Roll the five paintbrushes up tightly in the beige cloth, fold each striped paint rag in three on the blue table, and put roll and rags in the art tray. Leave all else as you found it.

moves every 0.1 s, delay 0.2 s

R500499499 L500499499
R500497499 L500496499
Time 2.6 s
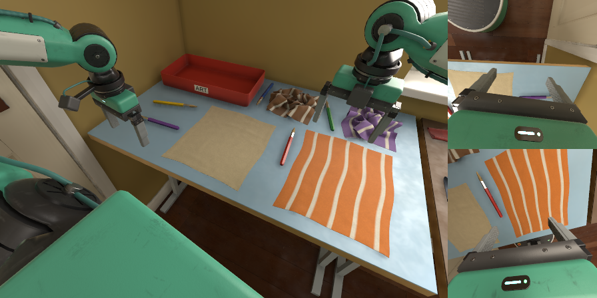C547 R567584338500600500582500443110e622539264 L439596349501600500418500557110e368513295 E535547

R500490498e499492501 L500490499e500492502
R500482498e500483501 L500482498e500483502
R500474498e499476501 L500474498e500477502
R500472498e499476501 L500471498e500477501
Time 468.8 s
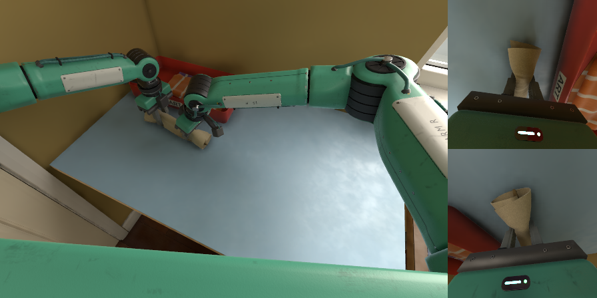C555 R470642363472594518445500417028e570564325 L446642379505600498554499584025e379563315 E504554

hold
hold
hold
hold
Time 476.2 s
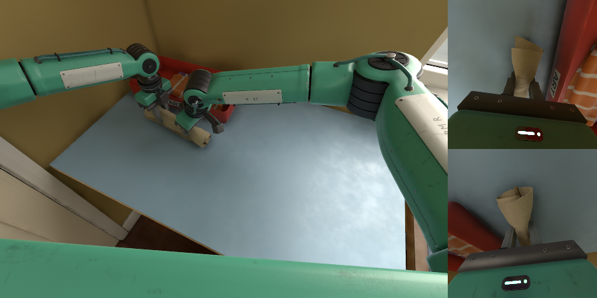C555 R471640363473595518444501417025e571562325 L446639379505600498555499584026e379562315 E504554

R496497493
R496498493499500501504
hold
R498499497500499500504 L500498497500500500504
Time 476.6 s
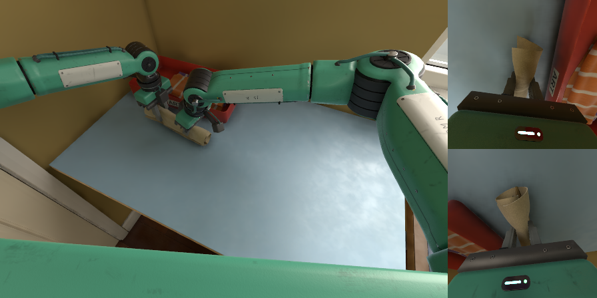C555 R471639363473594518445500417024e571562325 L446638379505600498555499584024e379562315 E504554

hold
R502500501500500500504 L503500500500500500504
L502499499500500500500
hold
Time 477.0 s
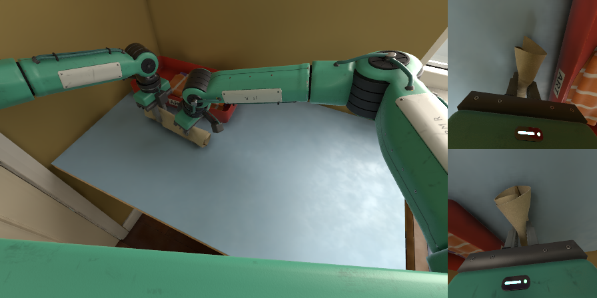C554 R471639363473595518446500416017e571563326 L446638379504600497555500584017e380562316 E504554

hold
hold
hold
hold
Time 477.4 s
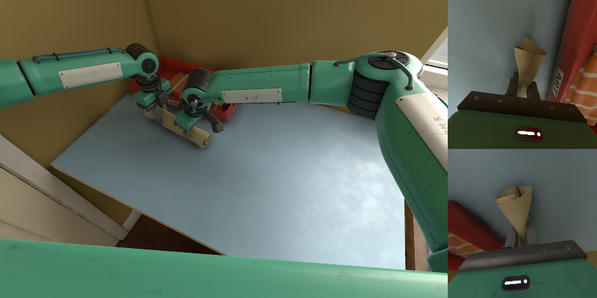C554 R471639363473595518445500416017e571563326 L446638379504600497555500584017e379562316 E504554

hold
hold
hold
hold
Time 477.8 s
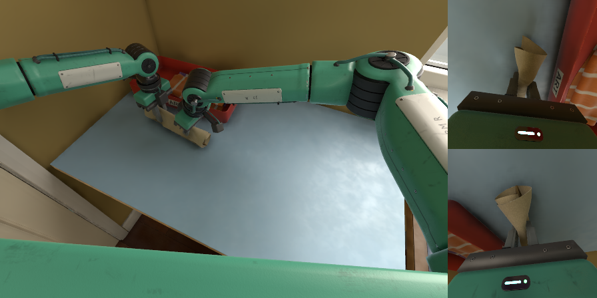C554 R471639363473595518446500416017e571563326 L446638379504600497555500584017e379562316 E504554

hold
hold
hold
hold
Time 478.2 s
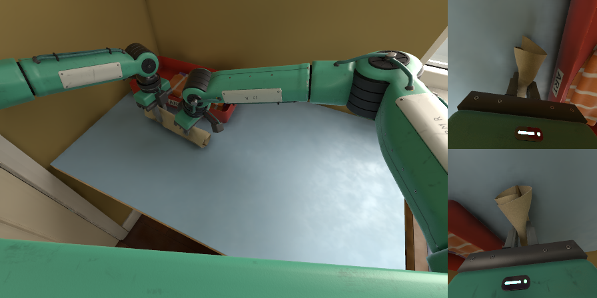C554 R471639363473595518446500416017e571563326 L446638379504600497555500584017e379562316 E504554

R500496500 L501496499
R500493500 L501493499
R501491500 L501490499
R501490500 L501489499500500500500
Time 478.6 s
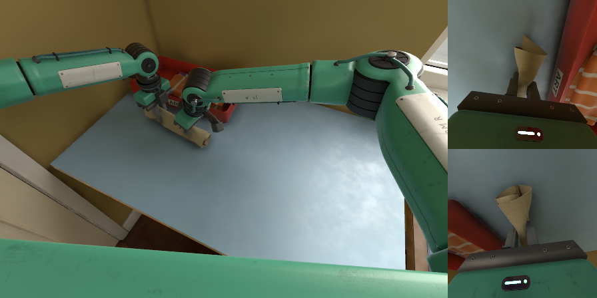C554 R470638363473595518445500416017e571562326 L446638379504600497555500584017e379562316 E504554

R501489501 L501489499
R501488502500499500500 L501489500500499500500e502494502
R502488502 L501488501e502493502
R502488503e501495500 L501488501499499500500
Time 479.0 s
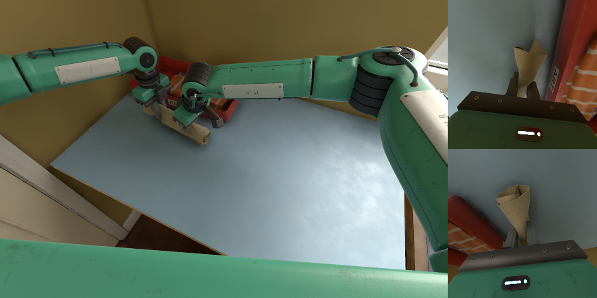C554 R471634363473595518446500416017e571561326 L446634379504600498554500584017e379560316 E504554

R501487503500499501500e500494500 L501488501
R501487504500498501500e500493500 L501487502500499501504
R501489504499498501500e500499500 L500489502499498501500
R501490505499498501500 L500490502
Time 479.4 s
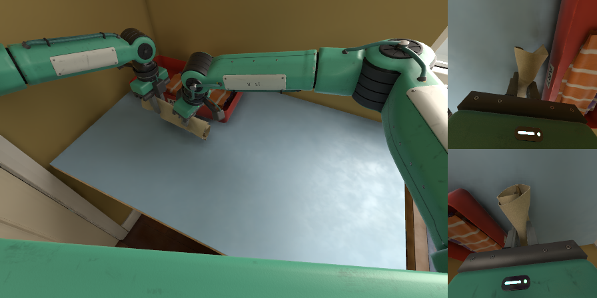C554 R471629365472595517447499415017e572558326 L446629380504600497553500585017e380557316 E504554

R501490505499498501500 L500490502499498500500
R501490505499498501500 L500490502499498501500
R501491504 L501491502499498501500
R501493504500499500500 L501492502
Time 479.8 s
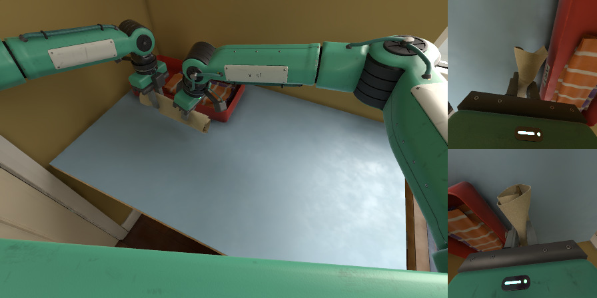C554 R471624367470594514450497413017e572556326 L446624382503600495550502587017e381554317 E504554

R501495502500499500500 L501495501499499500500
hold
hold
hold
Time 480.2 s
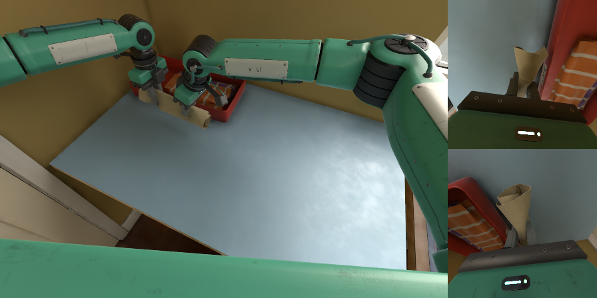C554 R471623369470595513451497413017e572556326 L446623383503600494548504588017e381554317 E504554

hold
hold
hold
hold
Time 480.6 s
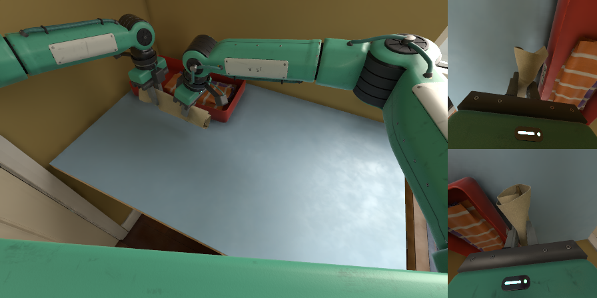C554 R471623369470595513451497413017e572556326 L446623383503600494548504588017e382554317 E504554

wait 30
R500498503500499501500 L500497501500499501500
R500497507500498501500 L499496504500498501500
R500496510499497501500 L500496507500498500500
R501496510499497500500 L500496507499498500500
R501496511499497500500 L500496508499497501500
R501496511499497501500 L500496508499497501500
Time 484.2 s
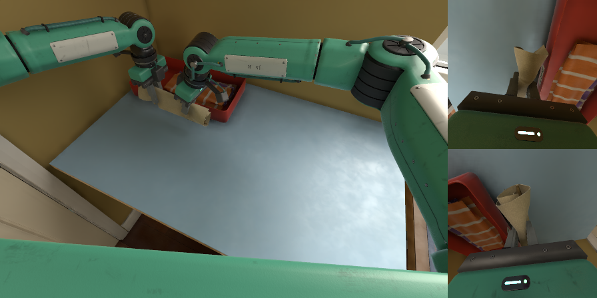C554 R471622371469594511454495411017e571556326 L445622385503600494546504589017e383553318 E504554

R501496512 L501496509499498501500
R501496512499498501500 L501497510499498500500
R502497513499498501500 L502498510498498500500
R502498514499498501500 L502498510498498501500
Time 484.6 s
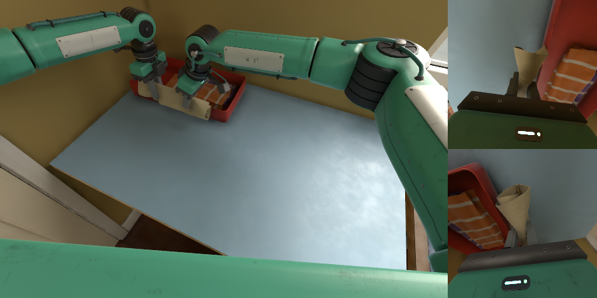C554 R471621376468594508457494410017e569558326 L445621389502600492543506590017e386553320 E504554

R503498514499498501500 L503498511498498501500
R504498514499499501500 L504498512498499501500
R504498514498499502500 L504499512498499501500
R505498513 L505498512498499502500
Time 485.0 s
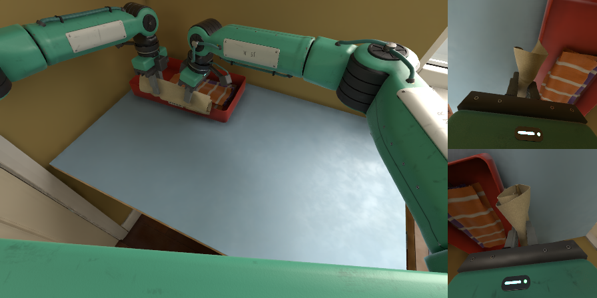C555 R472621382467594505461491409017e566559326 L445620394502599490540509591017e391554323 E504554

R505499513498500501500 L506499512
R506499512498500501500 L507500512498500501500
R506501512498500501500 L507501511498500501500
R506502511498500501500 L507502511498500501500
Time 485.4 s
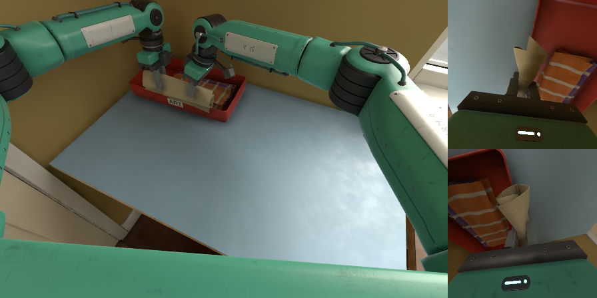C555 R474621388466594502462488408017e563561326 L447620399500599487538512592017e398555327 E504554

R505504508 L506504508498500501500
R504506506499501501500 L505506506
R503508504499500501500 L504508504499501501500
R502509503499500501500 L503510503
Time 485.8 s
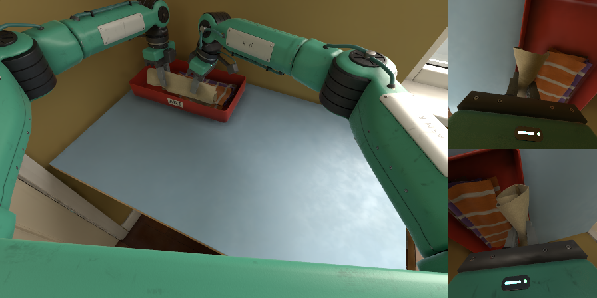C555 R476622393465594499462484409017e559562326 L449622404499599483538516591017e407556330 E504554

R502510502 L503510501e515506505
R502509501 L503509501500500500500e513504503
R501507500 L502508500
R501506500 L502507499
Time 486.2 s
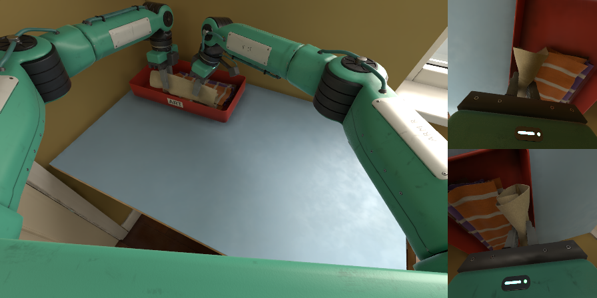C555 R477627395464593497462482409017e557565326 L450626406498598482538517591017e412559331 E504554

R500504499 L501504498
hold
hold
R501498499
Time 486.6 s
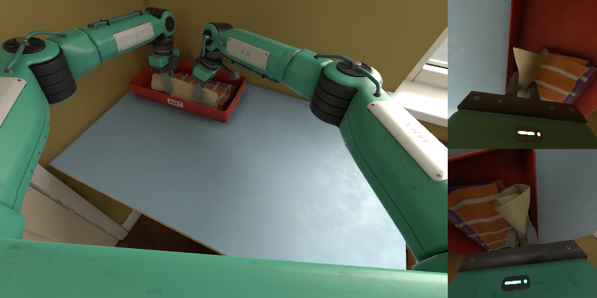C555 R477630395464593497462483409017e556567325 L450630407498598482538517591017e413560331 E504554

hold
hold
R500498499
hold
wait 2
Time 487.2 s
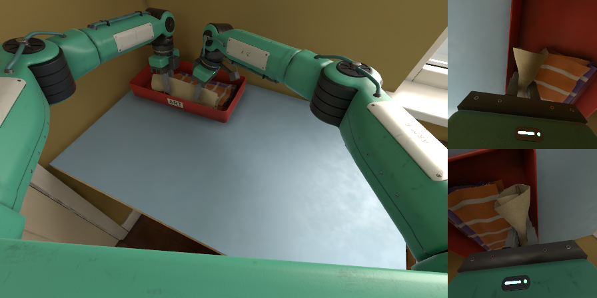C555 R477630396464593497462483409017e556567325 L450630407498598482538517591017e413560332 E504554

R500500498499500501500 L501500498499500500500
R500501498498500501500 L501502498498500501500
R500503497498500502500 L501503497497500501500
R500503497498500501500 L501504497498500501500
R500504498499500501500 L501504497499500501500
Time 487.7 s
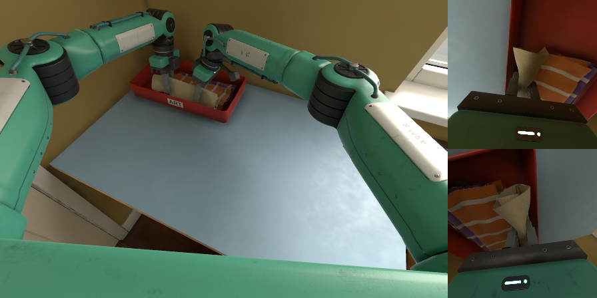C555 R477631395463593495462480410017e555568325 L450630407497598480538519590017e415561332 E504554

R500504499 L501504498
R500504499 L501504498
R501504499 L502505499
R501504500 L502505499
